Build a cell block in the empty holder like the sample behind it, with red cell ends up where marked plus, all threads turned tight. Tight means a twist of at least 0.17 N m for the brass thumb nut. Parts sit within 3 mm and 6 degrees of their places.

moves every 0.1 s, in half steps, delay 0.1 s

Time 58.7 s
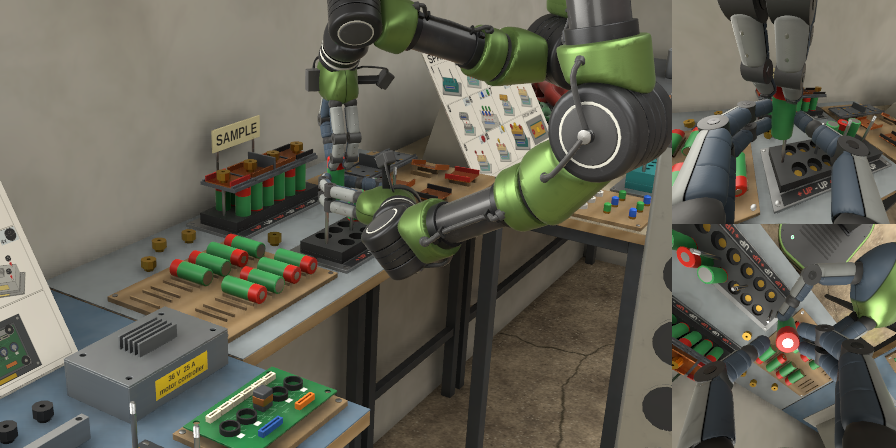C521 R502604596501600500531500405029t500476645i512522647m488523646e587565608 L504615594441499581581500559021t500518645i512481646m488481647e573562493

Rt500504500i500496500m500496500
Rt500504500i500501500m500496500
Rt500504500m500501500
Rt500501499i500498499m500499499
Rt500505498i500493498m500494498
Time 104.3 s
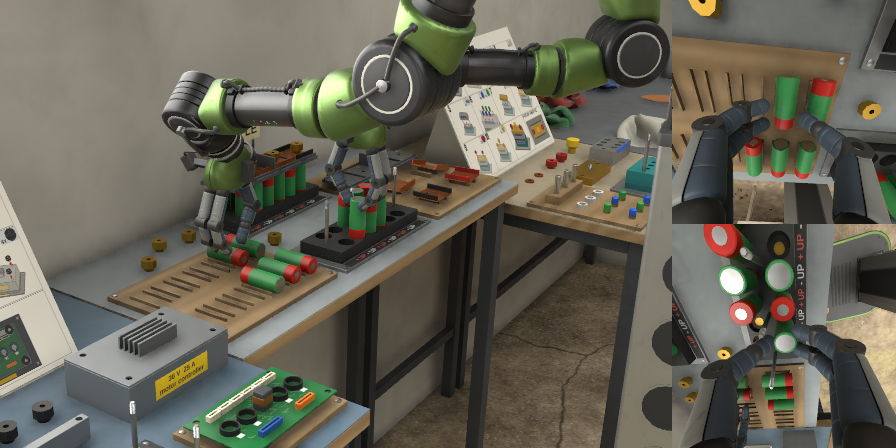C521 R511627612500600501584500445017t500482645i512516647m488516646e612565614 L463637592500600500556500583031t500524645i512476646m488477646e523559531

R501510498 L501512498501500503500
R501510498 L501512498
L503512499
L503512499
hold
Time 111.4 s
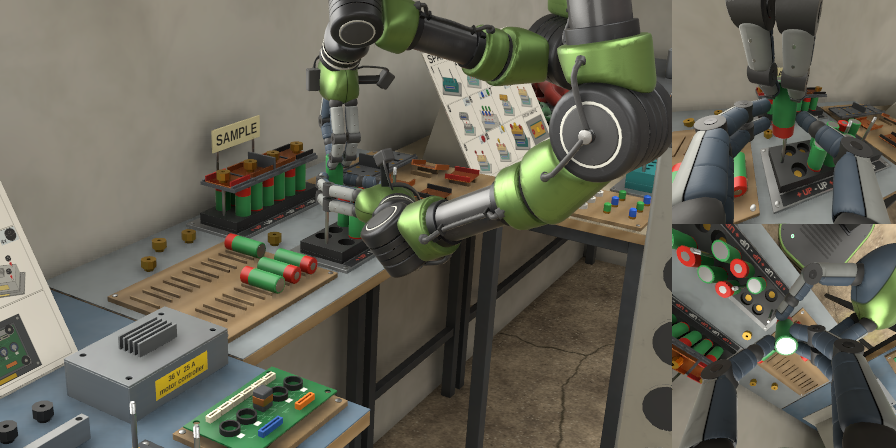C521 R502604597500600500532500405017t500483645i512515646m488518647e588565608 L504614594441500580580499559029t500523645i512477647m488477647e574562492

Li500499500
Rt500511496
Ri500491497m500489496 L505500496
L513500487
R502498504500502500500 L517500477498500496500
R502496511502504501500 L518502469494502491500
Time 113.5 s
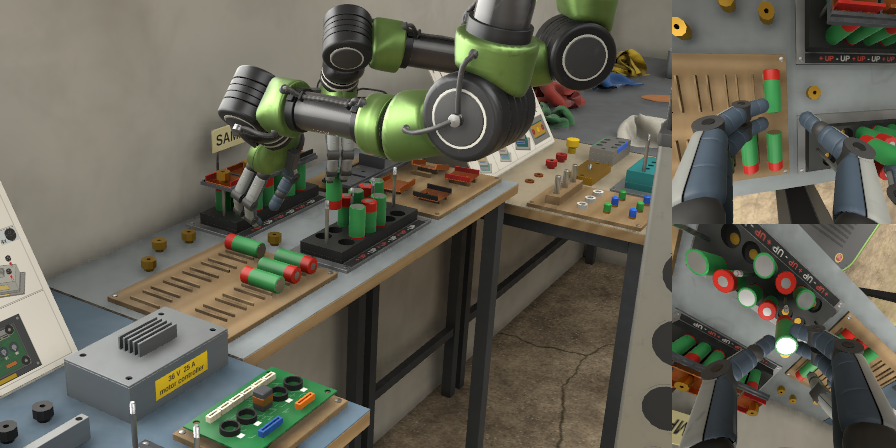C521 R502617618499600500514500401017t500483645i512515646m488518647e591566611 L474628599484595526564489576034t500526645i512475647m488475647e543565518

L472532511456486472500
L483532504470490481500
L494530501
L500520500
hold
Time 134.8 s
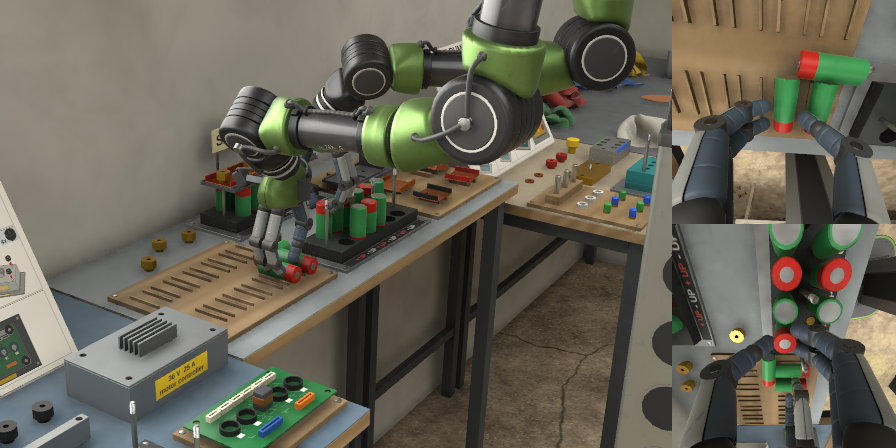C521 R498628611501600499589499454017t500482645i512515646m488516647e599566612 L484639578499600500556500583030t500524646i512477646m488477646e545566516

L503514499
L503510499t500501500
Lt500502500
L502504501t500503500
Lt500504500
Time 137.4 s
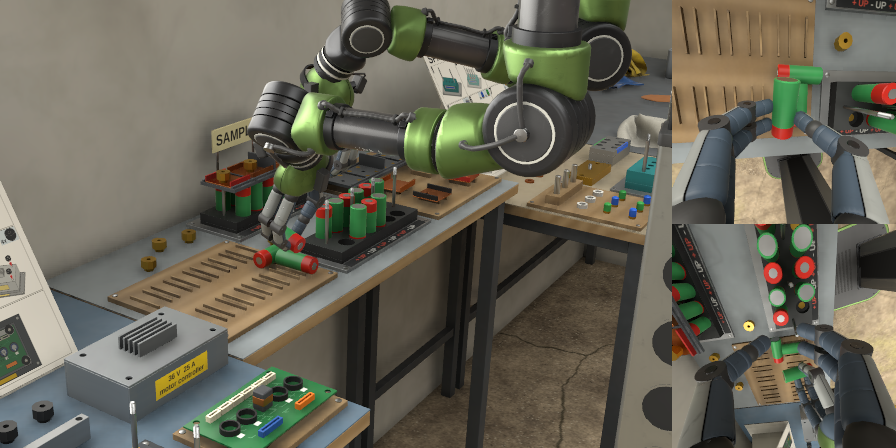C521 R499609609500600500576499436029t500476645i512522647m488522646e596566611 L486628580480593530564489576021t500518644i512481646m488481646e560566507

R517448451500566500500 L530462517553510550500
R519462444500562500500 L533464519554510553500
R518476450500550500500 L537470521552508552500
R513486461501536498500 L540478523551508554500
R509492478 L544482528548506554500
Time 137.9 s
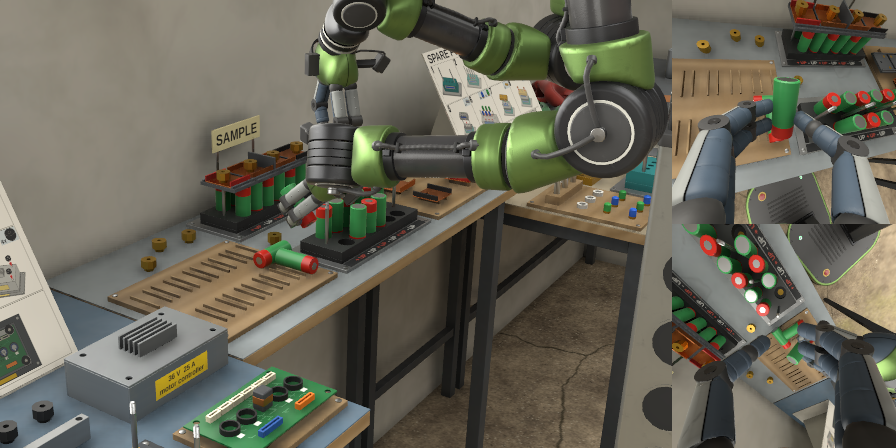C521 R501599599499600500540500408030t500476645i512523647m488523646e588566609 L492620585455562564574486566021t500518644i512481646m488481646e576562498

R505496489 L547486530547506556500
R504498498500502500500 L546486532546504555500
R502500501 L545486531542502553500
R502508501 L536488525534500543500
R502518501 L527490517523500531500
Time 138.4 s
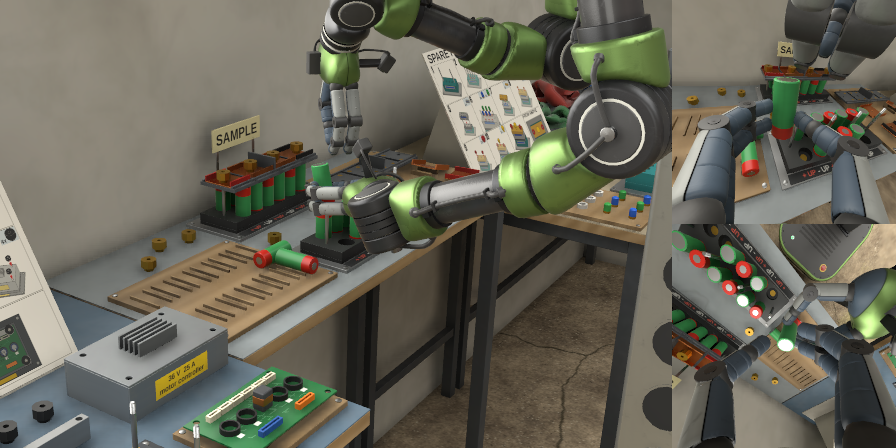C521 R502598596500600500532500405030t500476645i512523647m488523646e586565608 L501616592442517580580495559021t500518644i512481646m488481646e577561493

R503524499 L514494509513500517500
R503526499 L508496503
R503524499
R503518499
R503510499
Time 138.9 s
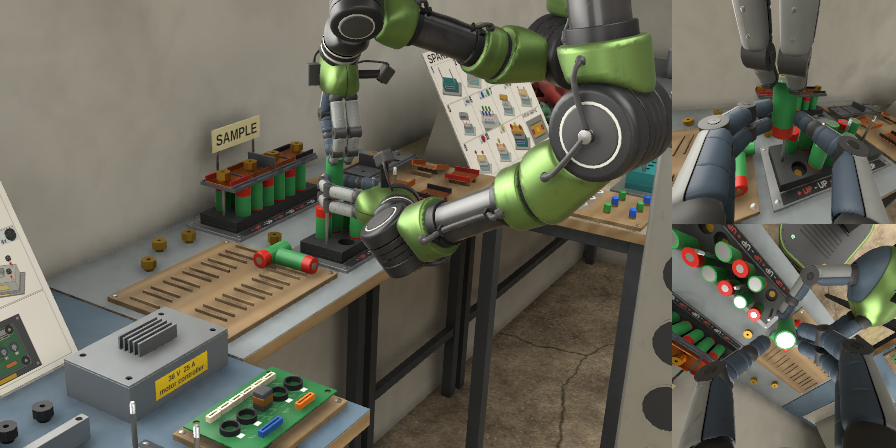C521 R502602597500600500532500405030t500476645i512523647m488523646e587565608 L504615594441501581581499559021t500518644i512481646m488481646e573562493

hold
hold
R502500501
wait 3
Rt500504500i500496500m500496500
Ri500495500
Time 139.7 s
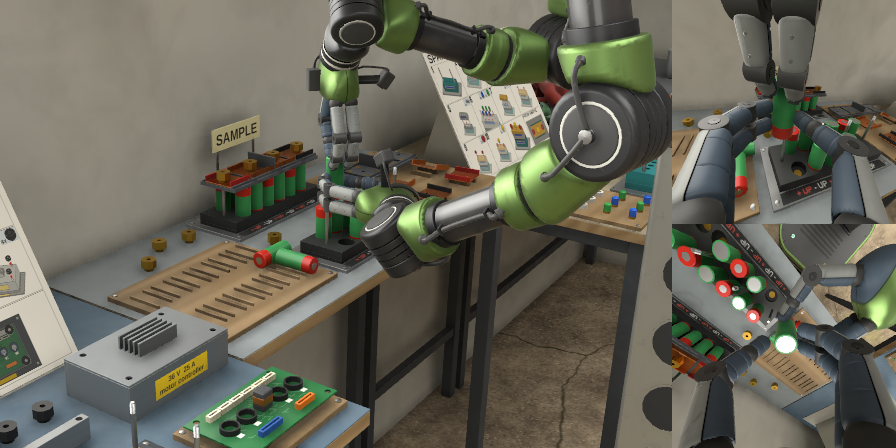C521 R502604597500600500532500405030t500476645i512523647m488523646e588565608 L504615594441501581581499559021t500518644i512481646m488481646e574562493

Rt500504500i500495500m500496500
Rt500504500i500495500m500496500
Rt500504500i500495500m500495500
Rt500502500i500495500m500501500
Rt500501500i500499500m500499500
Rt500505498i500496498m500495498
Rt500510496i500493497m500491497
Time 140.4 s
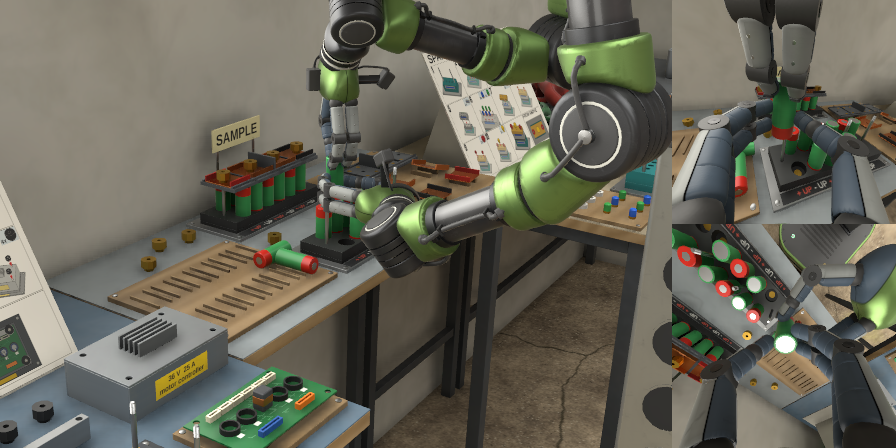C521 R502604597500600500532500405020t500481646i512516647m488519647e588565608 L504615594441501581581499559021t500518644i512481646m488481646e573562493

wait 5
Lt500492497i500507497m500506498
Ri500493497m500491497 Lt500497499i500503499m500502499
Rt500509497 Lt500501500i500499500m500499500
Lt500502500i500498500m500498500
Lt500503500i500497500m500497500
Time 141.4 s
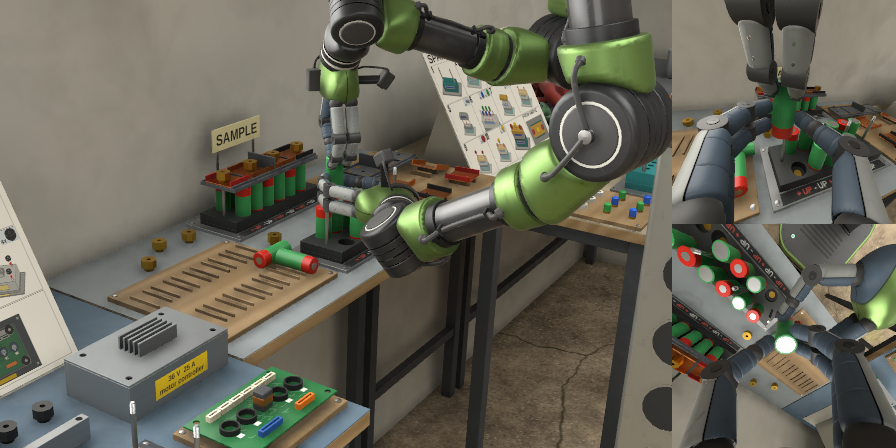C521 R502604597500600500532500405017t500483645i512515646m488518646e588565608 L504615594441501581581499559023t500520645i512480646m488480646e573562493

Lt500503500i500497500m500497500
hold
Rt500510497i500493498 Lt500503500i500498500m500498500
L503498499i500498500
L510498492t500502500m500499500
Ri500492497m500490497 L516500482t500502501
R508498510500504500500 L520502468494500494500
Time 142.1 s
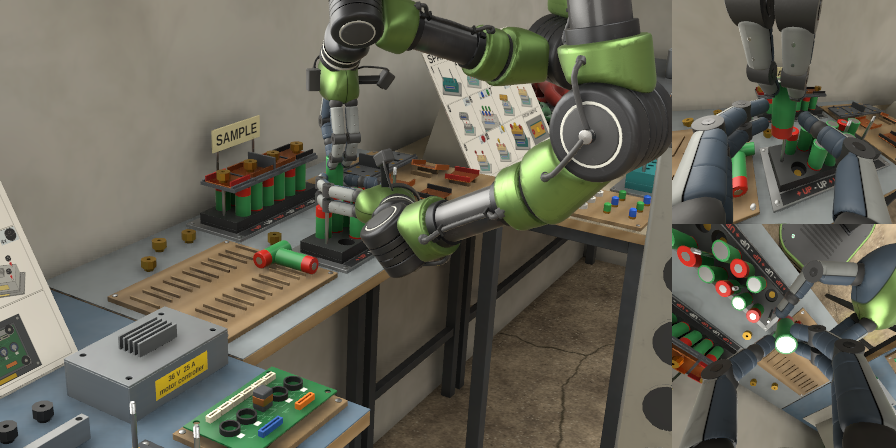C521 R502604597500600500532500405017t500483645i512515646m488518646e588565608 L504615594441501581581499559032t500525645i512475646m488476646e574562492

R518496523499510502500 L517506461488502485500
R536494551501522503500 L502508471478502472500m500499500
R550494574501532503500t500511496i500491497 L485512483468502461500
R563494595501540503500m500489497 L470514495461500454500
R568492602501544503500 L462514500457500449500
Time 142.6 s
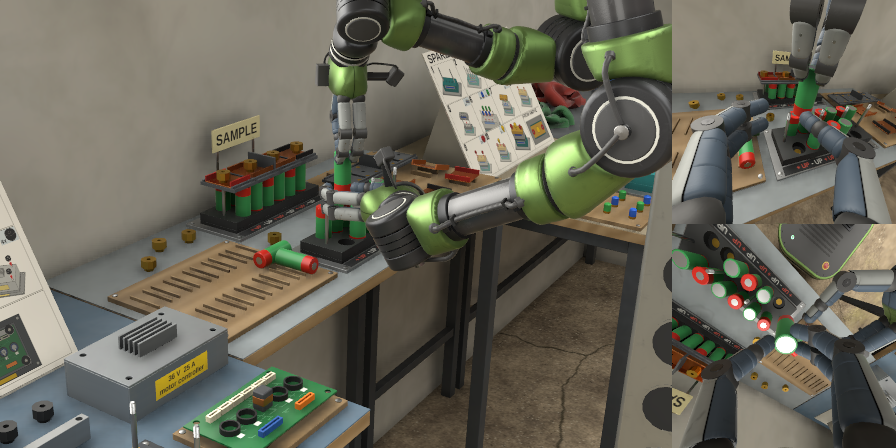C521 R505603602499600500525500403017t500483645i512515646m488518646e592566610 L506616588443513581581496558034t500526646i512475646m488475646e581560491

R568492605501546503500 L458514502455498448500
R565492603501546503500 L456514503452496448500
R564496600502546501500 L458516502449492449500
R565500596503548499500 L460518503448490448500
R559510582502546497500 L463520503447488450500
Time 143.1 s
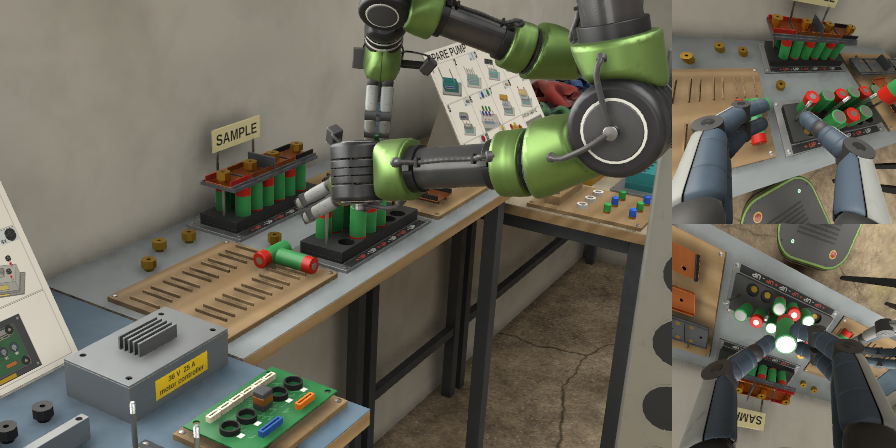C521 R520602625497600500489500401017t500483645i512515646m488518647e604566612 L497621588457560567577485562034t500526646i512475646m488475646e577562496

R550520567502540494500 L464522505446488451500
R534536543502528494500 L466524505445486453500
R521546523502516497500 L468524506443486455500
R509558508 L472524506443484459500
R503566502 L477524507445484463500
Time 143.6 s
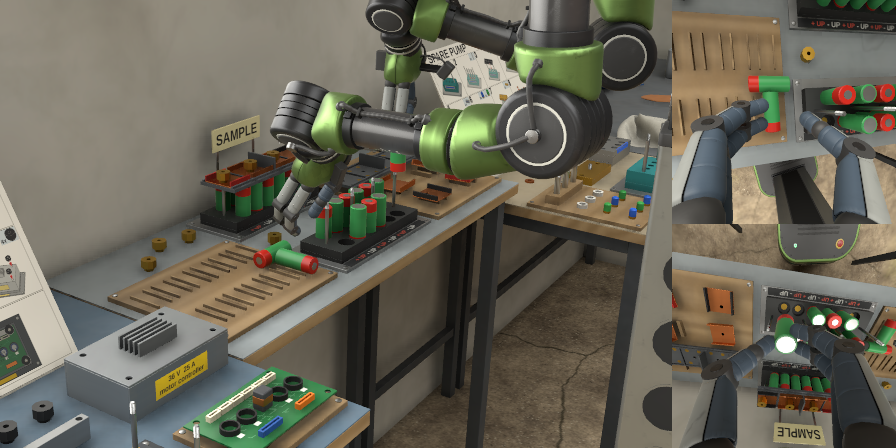C521 R529607638500600501464501407017t500483645i512515646m488518647e608566611 L490626589480592534566487574034t500526646i512475646m488475646e559566507

R503570499 L483528504453484470500
R502568497500500500500 L490532501463488476500
R502554497 L496532500476492485500
R502538497 L498528499
R503520499
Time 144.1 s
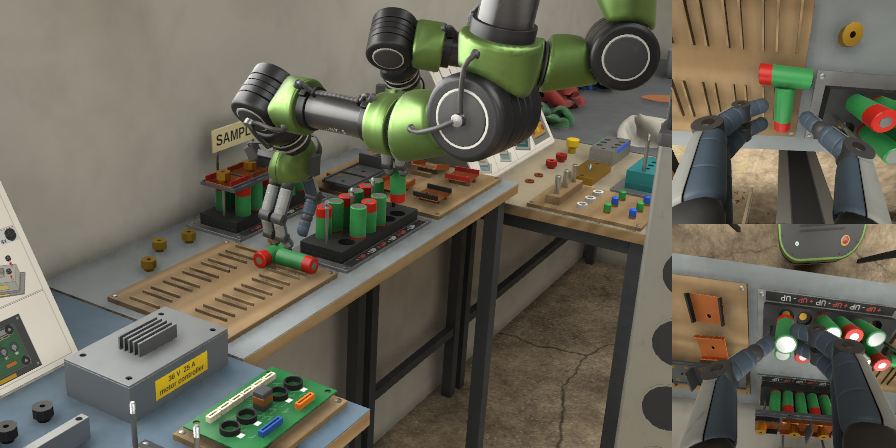C521 R530621639500600502463502407017t500483645i512515646m488518647e609566610 L487633589499600502557499582034t500526646i512475646m488475646e544565519

hold
hold
R501498498 L503500499
hold
hold
hold
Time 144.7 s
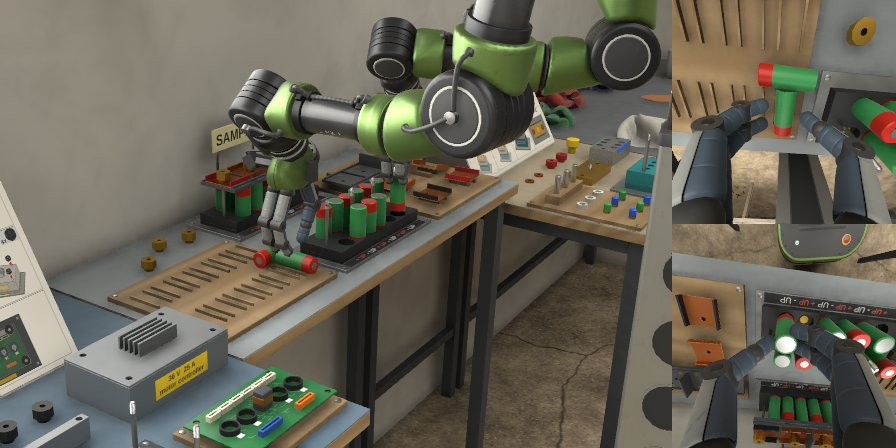C521 R530624639500600502463502407017t500483645i512515646m488518647e609566610 L486635589500600500556500583034t500526646i512475646m488475646e542565520

hold
R504500498500500504500 L503502499
R504502498500500507500 L504504500
R504506498 L504508500
R504510498i500492497m500488495 L503510499
R501512498 L501512498
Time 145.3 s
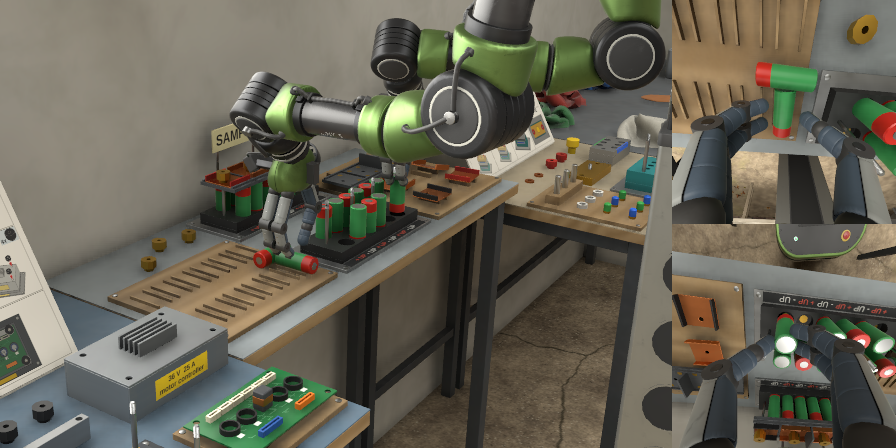C521 R530625638497600502463501407017t500483645i512515646m488518647e611565610 L487637589500600500556500583034t500526646i512475646m488475646e543565520

R501512498 L501512498
R501512498 L501514498
R501512498 L501514498
R503512499 L501512498
R501510498 L501512498
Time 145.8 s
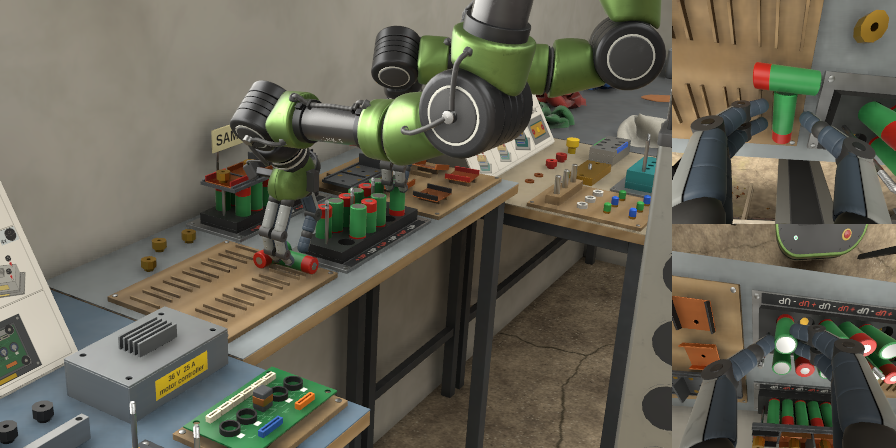C521 R530628638497600502463501407017t500483645i512515646m488518646e611565610 L487640589500600500556500583034t500526646i512475646m488475646e542565520

R501506498 L503512499
L503512499
L503508499
L501504498
hold
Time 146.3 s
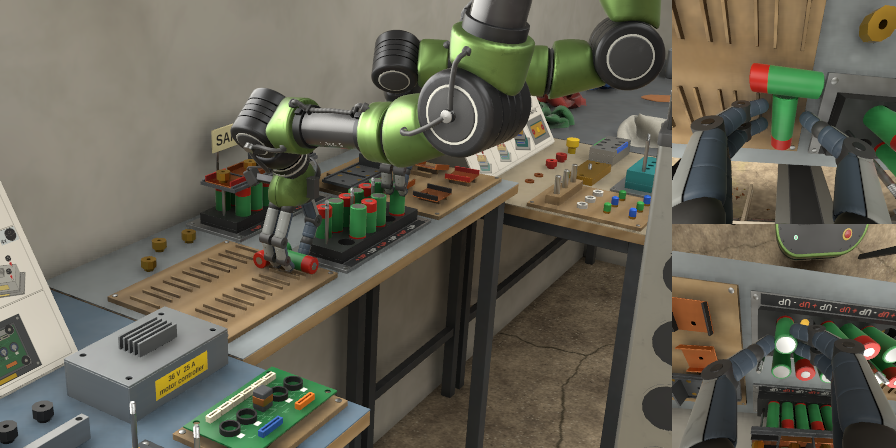C521 R530629638497600502463501407017t500483645i512515646m488518646e610565610 L487642589500600500556500583034t500526646i512475646m488475646e542565521

R503500499t500509497i500494498m500492497 Lt500496500i500504500m500503500
Rt500503499i500498499m500497499 Lt500495500i500505500m500504500
Rt500499500i500501500m500501500 Lt500495500
Rt500498500i500502500m500502500 Lt500495500i500505500m500504500
Rt500497500i500503500m500503500 Lt500495500i500505500m500504500
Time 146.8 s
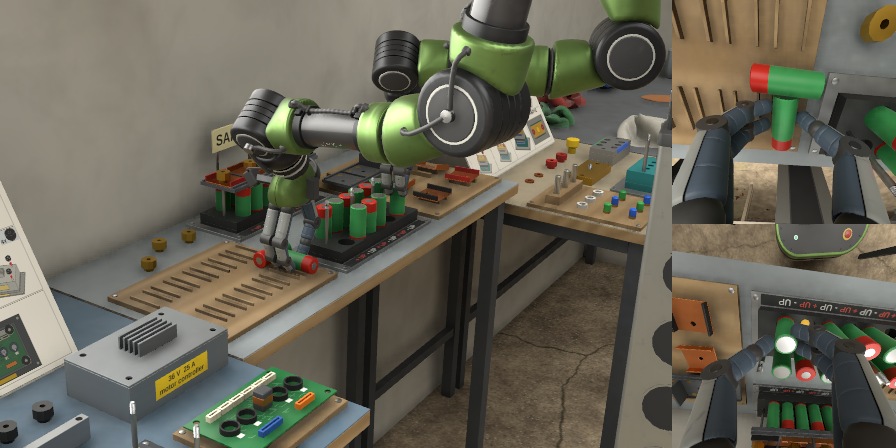C521 R530629638497600502463500407019t500481645i512516646m488519647e611565610 L487642589500600500556500583026t500522646i512479646m488478646e542565521

Lt500499500i500501500m500504500
Rt500498500i500502500 Lt500498499m500499500
Ri500503500 Lt500494498i500505499m500503499
Rt500499500 Lt500488496i500509497m500506498
Lt500486495i500511496m500510497
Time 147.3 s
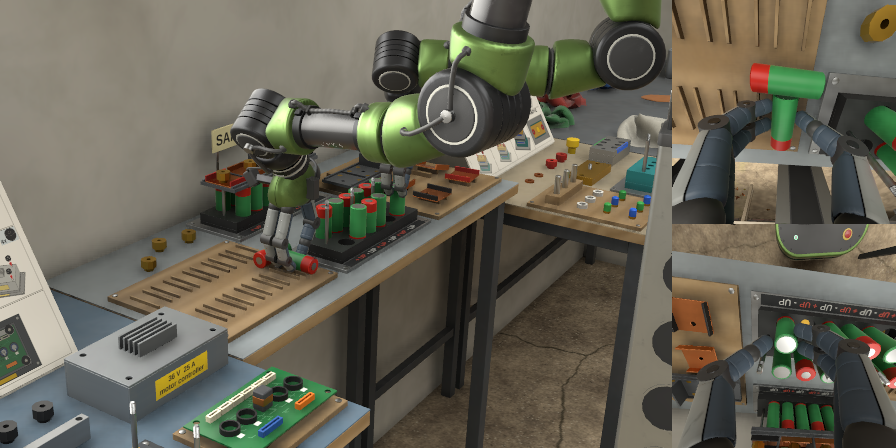C521 R530629638497600502463500407025t500479645i512520646m488522647e611565610 L487642589500600500556500583023t500519645i512480647m488480646e542565521

Rt500499500 Li500511496
Ri500501500 Lm500510497
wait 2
R501490498 L503488499
R501478498 L503474499499498497500
R499454497500498500500 L502458501499494490500
R497432493500494500500t500499500 L502448504501486479500
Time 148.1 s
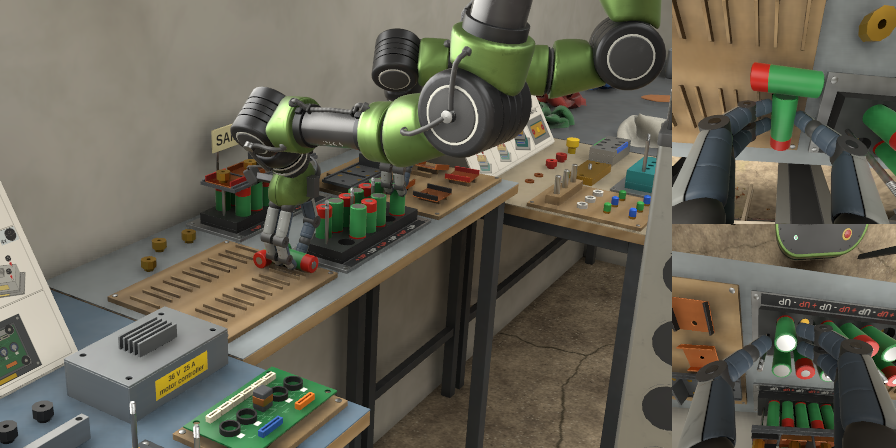C521 R530628638497600502463500407027t500478645i512522646m488522647e611565610 L487641589500600500556500583021t500518645i512481647m488480646e542565520

R488410481500482500500 L504448505504476464500
R476398466501466498500i500501500m500501500 L507452504504468453500
R463396446501452498500 L508458503503462443500
R454404431501440498500t500499500 L506462502504460438500
R445426415499432497500i500501500 L508464503504460434500
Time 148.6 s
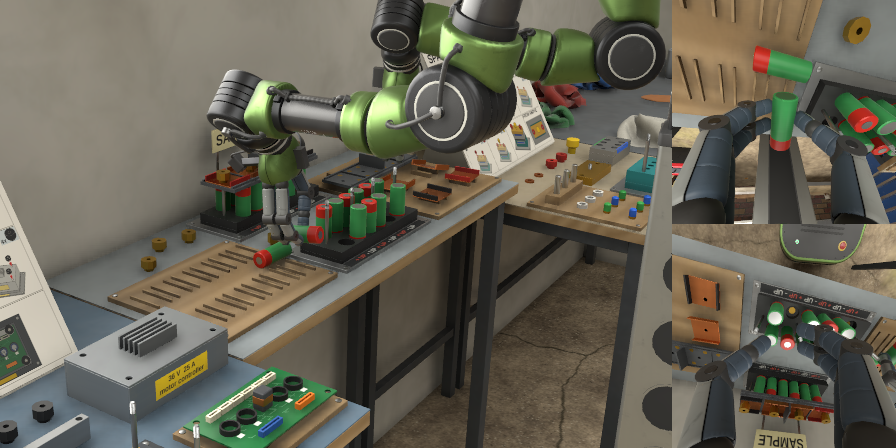C521 R526610634497600502479501402029t500477645i512522647m488522647e610565611 L488631590525597504539486591021t500518645i512481647m488480646e537564522

R438448404499428497500m500501500 L509464501504460434500
R431468392499428497500 L511464502504460434500
R427480387499428497500 L511466502504460434500
R429488388499430497500 L514468504504462434500
R434490394498434499500 L517472503504462434500
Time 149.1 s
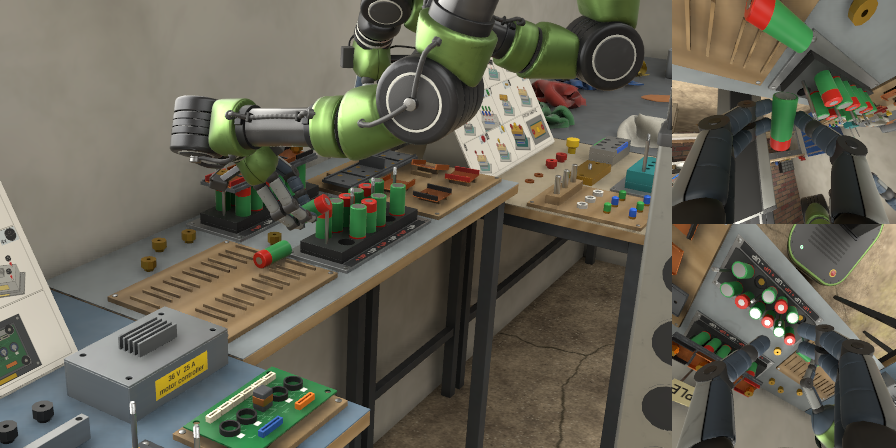C521 R513599614499600501529501404030t500476645i512523647m488523647e600566612 L491623591564575520501474597021t500518645i512481647m488480646e529562524

R448492415498448499500 L520476506503464436500
R463492439498462499500 L525480506503464436500
R480494464 L528482508503466436500
R494498484497490501500 L530486509503466436500
L530488509503468436500
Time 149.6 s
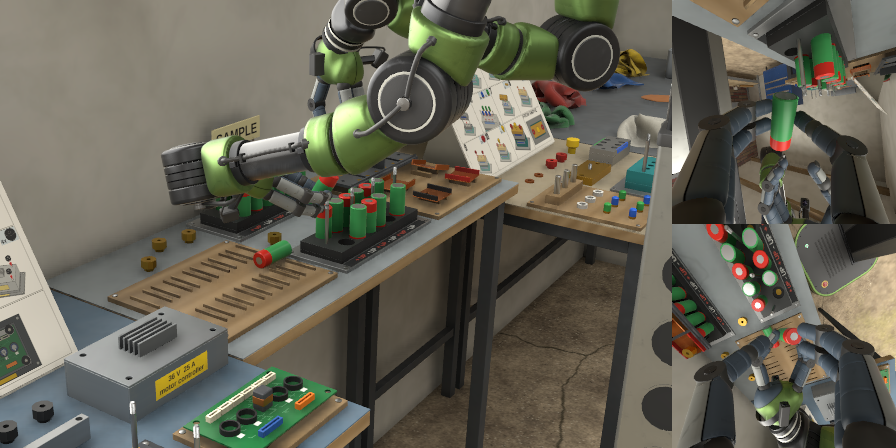C521 R502598598500600501560500420030t500476645i512523647m488523647e591566609 L495618592582542539467479592021t500518645i512481647m488480646e527562523

L527490510502470440500
R502508501 L522492507502478452500
R502516501 L517494503501484465500
R502524501 L511496502501490479500
R503526499
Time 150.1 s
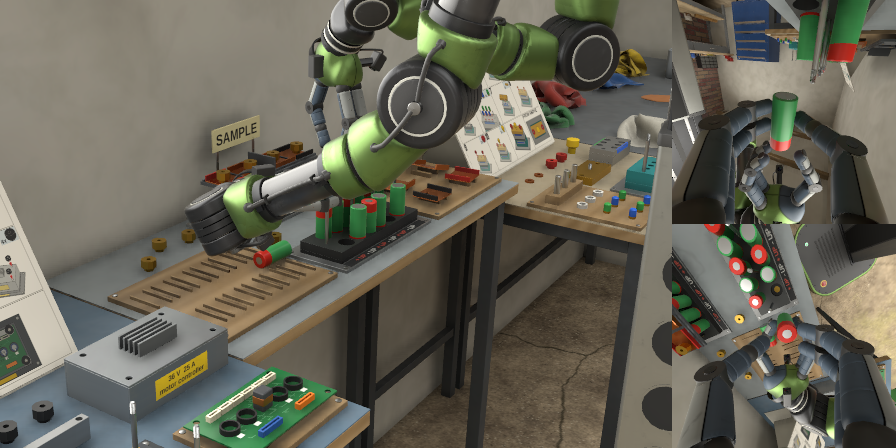C521 R502599596500600500562500422030t500476645i512523647m488523647e591566610 L500615595582503558443498582021t500518645i512481647m488480646e529563521

R503524499
R503518499
R503510499
hold
hold
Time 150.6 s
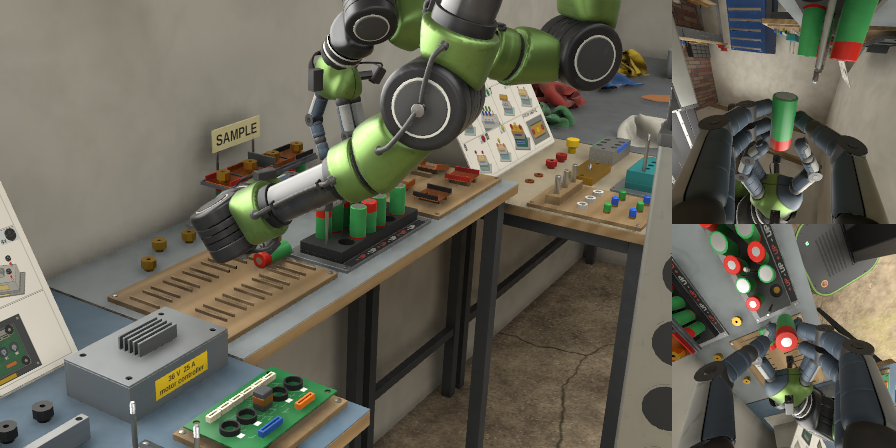C521 R502603596500600500562500422030t500476645i512523647m488523647e593566610 L501615595580500560440500580021t500518645i512481647m488480646e530563521

hold
Rt500504500i500496500m500495500
Ri500495500
R502500501t500504500i500495500m500495500
Rt500504500i500495500m500494500
Rt500504500i500495500m500499500
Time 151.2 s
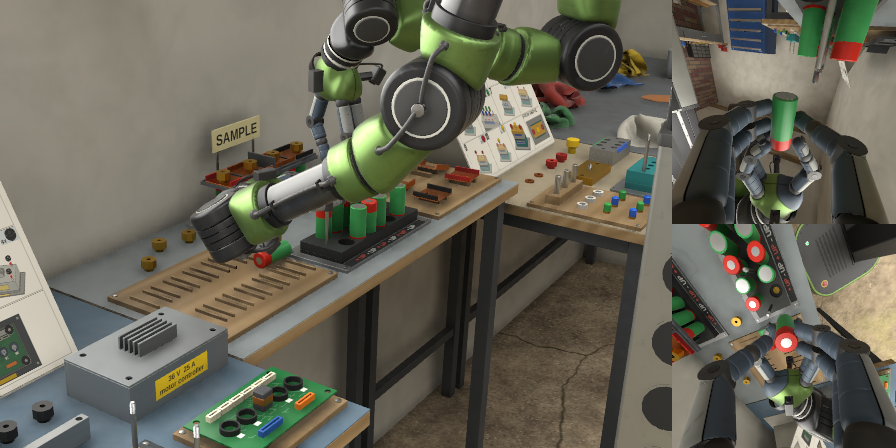C521 R502604596500600500562500422023t500479645i512519647m488520647e593566610 L501615595580500559441500580021t500518645i512481647m488480646e530563521

Rt500504500i500500499
Rt500502499i500498499m500496499
Rt500506497i500494497m500491497
Rt500507497i500491498m500490497
Ri500492498
Rt500508497m500491497
